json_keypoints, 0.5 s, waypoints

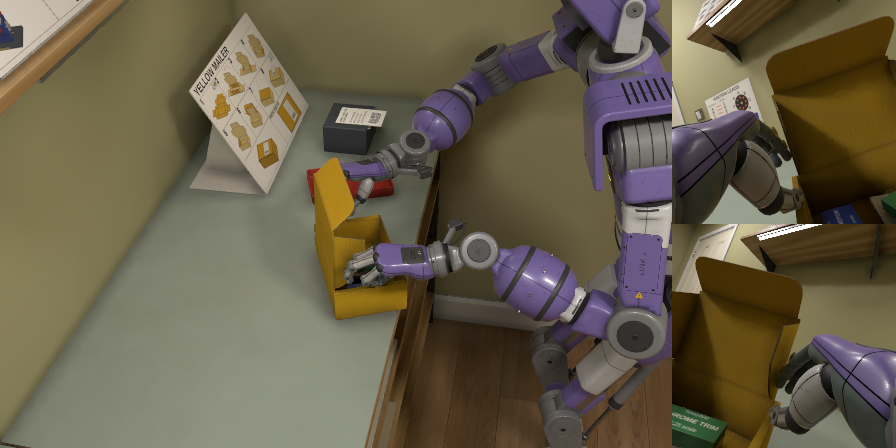R 567 -40 913, 47 55 -69, 70 24 67, 23, tips 16 30 124, 24 67 125, 7 69 125, -10 40 66. L 501 173 920, 66 -11 -74, -73 -29 -61, 37, tips 18 -21 124, 23 -74 126, 6 -73 125, -10 -40 66. Base. Camera 419 1296 1921, 9 -79 -61, -100 -8 -4
{"right": {"points": [510.6, -106.2, 995.3, 552.1, -45.0, 898.3, 582.4, -34.6, 927.5], "thumb": [16.0, 29.8, 123.5], "index": [23.5, 67.2, 125.3], "middle": [6.6, 69.2, 125.5], "ring": [-9.8, 40.3, 66.2]}, "left": {"points": [421.4, 186.3, 1008.2, 480.2, 164.5, 901.9, 522.2, 181.3, 937.2], "thumb": [18.0, -21.0, 124.3], "index": [23.2, -73.6, 126.0], "middle": [6.3, -73.3, 125.1], "ring": [-9.8, -40.2, 65.9]}, "base": [0.0, 0.0, 0.000]}

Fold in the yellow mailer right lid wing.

{"right": {"points": [508.7, -103.6, 988.4, 536.2, -47.0, 878.7, 592.4, -27.4, 932.0], "thumb": [16.4, -4.4, 124.0], "index": [24.7, 72.4, 125.5], "middle": [6.6, 69.3, 124.7], "ring": [-9.8, 40.3, 66.3]}, "left": {"points": [421.6, 184.2, 998.3, 481.0, 161.2, 892.5, 523.6, 178.5, 928.9], "thumb": [13.3, -19.1, 124.4], "index": [24.2, -72.9, 124.9], "middle": [6.2, -73.2, 124.9], "ring": [-9.7, -40.2, 65.9]}}
